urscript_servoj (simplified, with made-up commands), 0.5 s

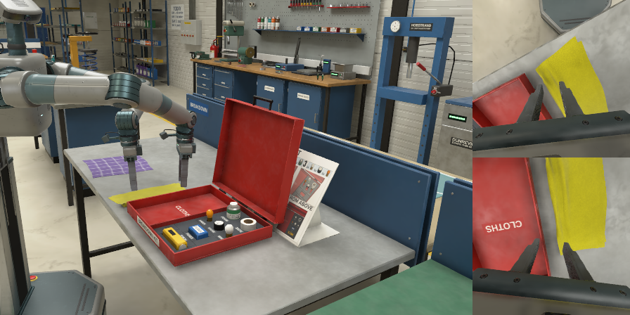R joints 95 24 -120 82 -78 65 -131, 666 -161 897, -6 0 -100, -8 100 1, 55. L joints 82 -8 -100 92 -102 80 -74, 474 -191 898, 5 -3 -100, -8 100 -4, 38. Torso joints 767. Base. Camera 605 -1752 1513, 16 94 -31, 99 -17 2
right: servoj([1.6624, 0.4218, -2.0876, 1.4325, -1.3586, 1.1408, -2.2948])
right: rq_move(145)
left: servoj([1.4271, -0.1313, -1.7532, 1.5997, -1.7822, 1.3886, -1.2987])
left: rq_move(179)
set_torso([0.767])
set_base([0.000, 0.000, 0.0000])

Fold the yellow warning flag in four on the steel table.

right: servoj([1.6955, 0.5154, -2.1318, 1.5648, -1.2157, 1.0669, -1.6069])
left: servoj([1.4951, 0.1150, -1.8280, 1.8494, -1.8641, 1.2223, -2.0071])
left: rq_move(153)
set_torso([0.765])
set_base([0.000, 0.000, -0.0004])
